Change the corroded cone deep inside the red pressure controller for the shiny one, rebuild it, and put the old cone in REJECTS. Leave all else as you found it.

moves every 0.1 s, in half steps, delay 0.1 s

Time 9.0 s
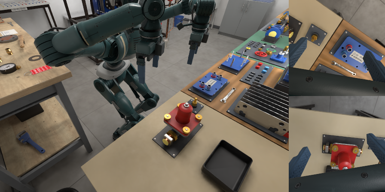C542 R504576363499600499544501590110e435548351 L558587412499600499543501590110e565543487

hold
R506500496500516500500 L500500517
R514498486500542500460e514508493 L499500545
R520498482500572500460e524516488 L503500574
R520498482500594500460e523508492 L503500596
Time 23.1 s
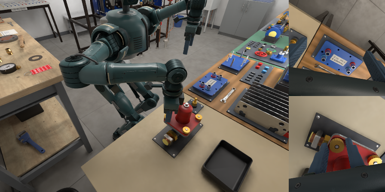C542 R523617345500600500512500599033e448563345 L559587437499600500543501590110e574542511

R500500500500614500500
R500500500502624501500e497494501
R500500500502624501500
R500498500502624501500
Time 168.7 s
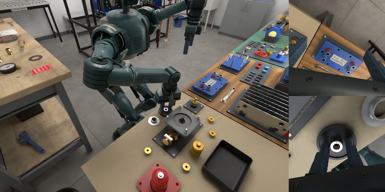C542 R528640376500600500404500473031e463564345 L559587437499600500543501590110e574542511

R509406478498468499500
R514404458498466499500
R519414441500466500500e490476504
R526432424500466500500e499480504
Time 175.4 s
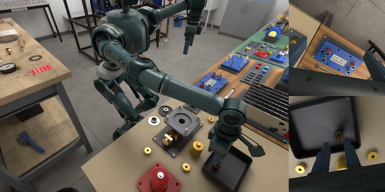C542 R565625308512599488428500430026e495568355 L559587437499600500543501590110e574542511

R501466601507500505500e467458491
R500482608507500505500
R500490610507500505500
R501496612507500505500
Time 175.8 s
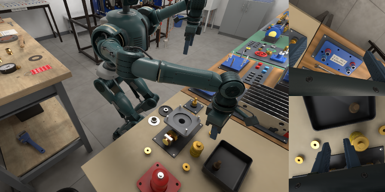C542 R565617327510599491428500430026e488560353 L559587437499600500543501590110e574543511

R501498612507500505500
R501502610507500505500
R501502610507500505500
R501504610507500505500
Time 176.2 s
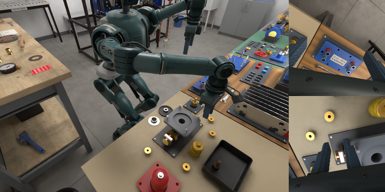C542 R565616353506600495428500431026e488556353 L559587437499600500543501590110e574542511

R501506610507498505500
R501512610506498507500e531486521
R501516606506500507500e532490521
R499522577
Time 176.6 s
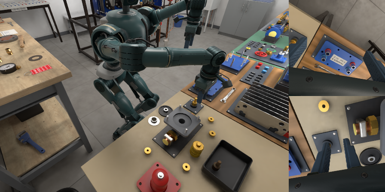C542 R566618374502600498429500430026e492555356 L559587437499600500543501590110e574542511

R499528551506500502500
R499520523504500501500
hold
hold
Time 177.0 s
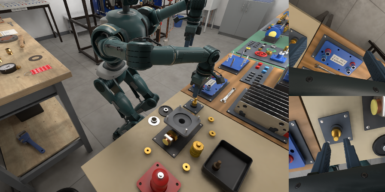C542 R566622385500600500428500430026e496556358 L559587437499600500543501590110e574542511

hold
R503520497
R504538495
R504546495
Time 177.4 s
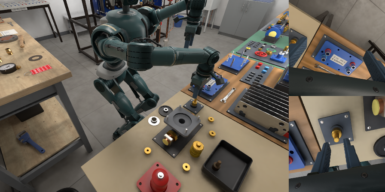C542 R566625385500600501428500430026e497556358 L559587437499600500543501590110e574542511

R503540497
R500526500
R500514500
R500504500
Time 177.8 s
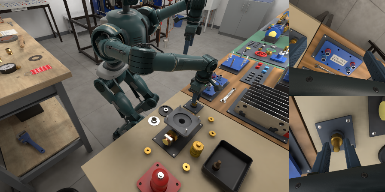C542 R566632385500600500428500430026e498560358 L559587437499600500543501590110e574542511

hold
R500498500500500500474
hold
R500500500
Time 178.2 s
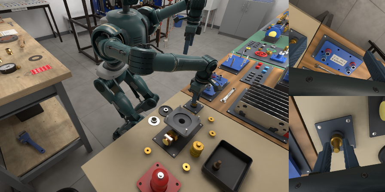C542 R566632385500600500428500430018e498560358 L559587437499600500543501590110e574542511

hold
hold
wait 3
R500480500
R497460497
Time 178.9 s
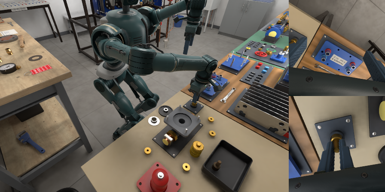C542 R566632385500600500428500430011e498560358 L559587437499600500543501590110e574542511

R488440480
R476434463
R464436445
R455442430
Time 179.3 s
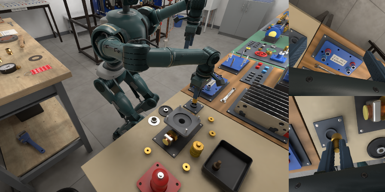C542 R563620380500600501428501430011e493556356 L559587437499600500543501590110e574542511

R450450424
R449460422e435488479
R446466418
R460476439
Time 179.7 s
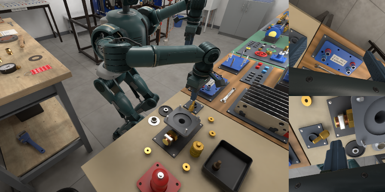C542 R553610364500600501428501430000e480554351 L559587437499600500543501590110e574542511

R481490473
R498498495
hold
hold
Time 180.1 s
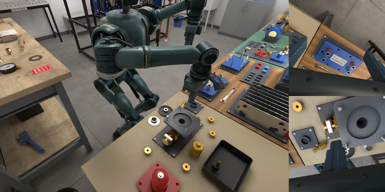C542 R549608358500600501428501430000e474553349 L559587437499600499543501590110e574542511

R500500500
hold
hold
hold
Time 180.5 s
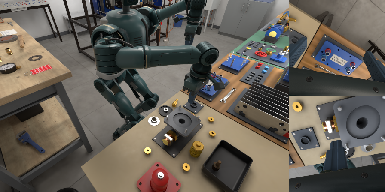C542 R549608358500600501428501430000e474553349 L559587437499600500543501590110e574542511

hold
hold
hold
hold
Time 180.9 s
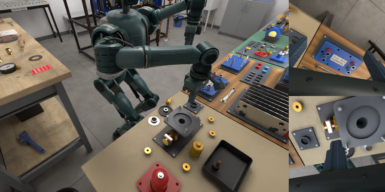C542 R549608358500600501428501430000e474553349 L559587437499600500543501590110e574542511

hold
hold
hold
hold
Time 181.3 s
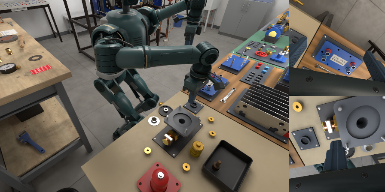C542 R549608358500600501428501430000e474553349 L559587437499600500543501590110e574542511

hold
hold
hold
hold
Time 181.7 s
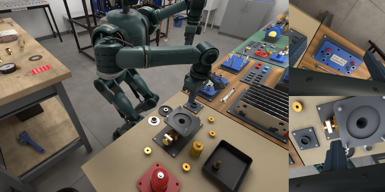C542 R549608358500600501428501430000e474553349 L559587437499600500543501590110e574542511

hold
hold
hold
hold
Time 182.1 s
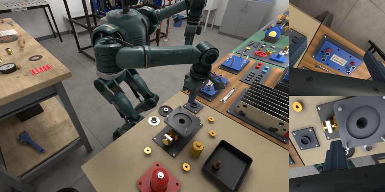C542 R549608358500600501428501430000e474553349 L559587437499600500543501590110e574542511

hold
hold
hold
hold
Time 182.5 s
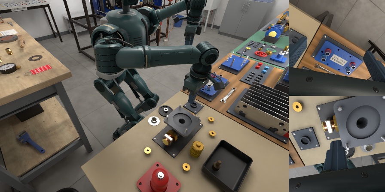C542 R549608358500600501428501430000e474553349 L559587437499600500543501590110e574542511

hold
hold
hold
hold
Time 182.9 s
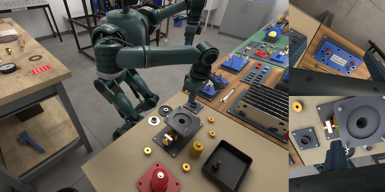C542 R549608358500600501428501430000e474553349 L559587437499600500543501590110e574542511

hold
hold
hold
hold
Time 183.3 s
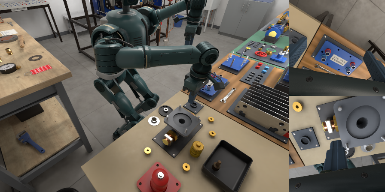C542 R549608358500600501428501430000e474553349 L559587437499600500543501590110e574542511

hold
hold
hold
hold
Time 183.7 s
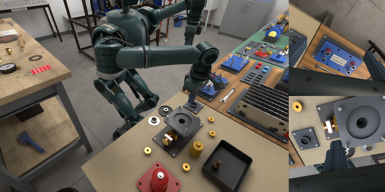C542 R549608358500600501428501430000e474553349 L559587437499600500543501590110e574542511

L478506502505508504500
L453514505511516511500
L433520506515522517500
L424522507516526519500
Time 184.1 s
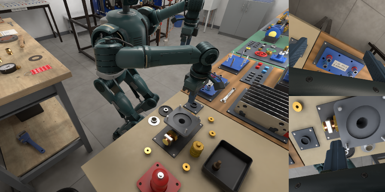C542 R549608358500600501428501430000e474553349 L551589438493600506552498586110e574544507

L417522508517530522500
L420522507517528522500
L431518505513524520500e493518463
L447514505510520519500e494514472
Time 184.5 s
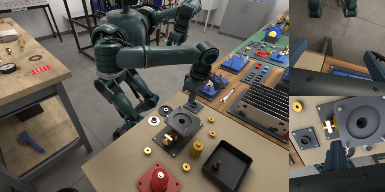C542 R549608358500600501428501430000e474553349 L536593439482597519566498575110e573548500

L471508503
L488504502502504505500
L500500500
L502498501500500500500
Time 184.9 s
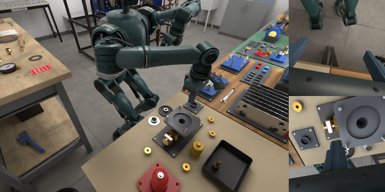C542 R549608358500600501428501430000e474554349 L530595440477594523572500570110e572549496

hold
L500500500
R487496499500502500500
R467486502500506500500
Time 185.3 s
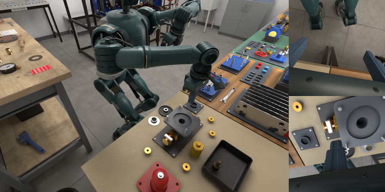C542 R548608358500600501428501430000e474554349 L530595440477594523572500570110e572549496

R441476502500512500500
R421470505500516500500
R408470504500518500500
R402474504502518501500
